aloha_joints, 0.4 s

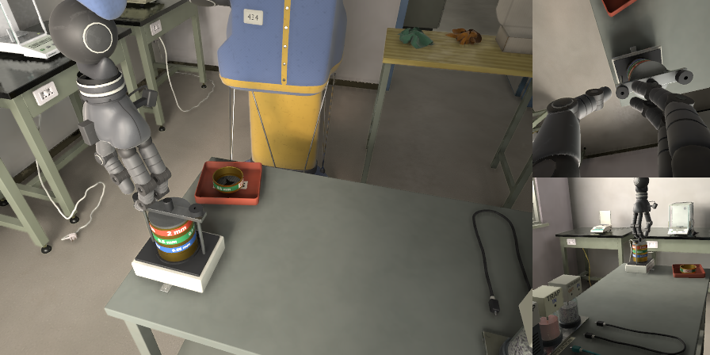R joints 120 15 -121 78 -73 33 82, 891 -63 175, 0 1 -100, 36 93 0, 32, tips 0 -28 177, 15 26 178, -15 26 178. Torso joints 458. Base. Camera 1289 267 580, -75 -19 -63, -24 97 -1
[2.102, 0.253, -2.120, 1.368, -1.281, 0.582, 1.427, 0.21, 0.000, -0.028, 0.177, 0.015, 0.026, 0.178, -0.015, 0.026, 0.178, 0.458, 0.000, 0.000, 0.000]

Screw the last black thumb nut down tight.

[2.163, 0.218, -2.244, 1.387, -1.152, 0.660, 0.656, 0.21, 0.000, -0.028, 0.177, 0.015, 0.027, 0.178, -0.015, 0.027, 0.178, 0.459, 0.000, 0.000, 0.000]
